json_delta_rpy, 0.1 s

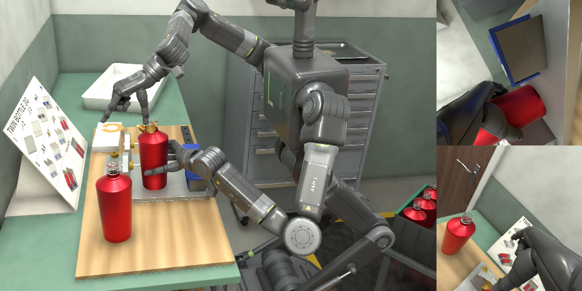R 549 98 269, 20 4 -98, 95 23 21, 71, tips 15 -12 123, 15 104 124, 7 44 75, -10 40 66, -21 39 59. L 474 50 96, 91 -26 -33, 28 96 2, 70, tips 14 -1 125, 21 -86 126, 5 -86 126, -12 -86 122, -27 -103 103. Base. Camera 554 1194 762, -21 -86 -46, -98 21 5

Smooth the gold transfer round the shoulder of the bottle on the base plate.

{"right": {"position": {"x": -3.9, "y": -1.3, "z": -5.8}}, "left": {"grip": 0.57}}
